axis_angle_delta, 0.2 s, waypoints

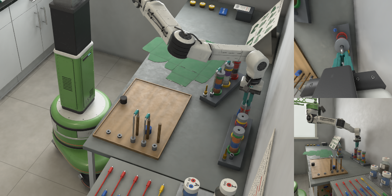R 918 -122 1000, 3 -1 -100, 100 2 3, 12. Base. Camera 935 -1534 2121, -26 71 -65, 92 39 6

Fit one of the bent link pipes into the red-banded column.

position: -0.1 0.1 -0.4; rotation: 0.03 0.75 -0.66 1.5; gripper: 0.0
base: 0.0 0.0 0.0
